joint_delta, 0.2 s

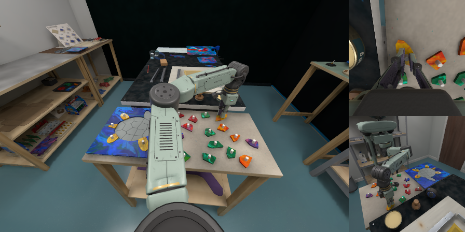R joints -17 103 91 74 -103 -92 26, 796 -217 30, 0 0 -100, -99 -11 0, 10. Torso joints 618. Base. Camera 239 7 495, 74 6 -67, 9 -100 0

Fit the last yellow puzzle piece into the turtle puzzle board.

R499504495498498494501497
